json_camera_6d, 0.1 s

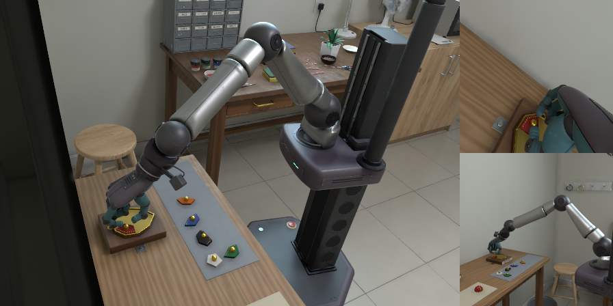R -239 167 901, -11 81 57, -87 20 -45, 9, tips 18 30 106, 18 64 107, 6 44 69, -10 41 60, -22 41 54. Camera 721, 11 -81 -57
{"arm": {"position": [-0.239, 0.167, 0.901], "rotation": [0.483, 0.547, -0.684, -0.868, 0.197, -0.455], "gripper": 0.009, "thumb": [0.018, 0.030, 0.106], "index": [0.018, 0.064, 0.107], "middle": [0.006, 0.044, 0.069], "ring": [-0.010, 0.041, 0.060], "little": [-0.022, 0.041, 0.054]}}

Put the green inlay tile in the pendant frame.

{"arm": {"position": [-0.203, 0.170, 0.899], "rotation": [0.395, 0.564, -0.725, -0.911, 0.143, -0.386], "gripper": 0.009, "thumb": [0.018, 0.030, 0.106], "index": [0.018, 0.064, 0.107], "middle": [0.006, 0.043, 0.074], "ring": [-0.010, 0.041, 0.061], "little": [-0.021, 0.039, 0.056]}}
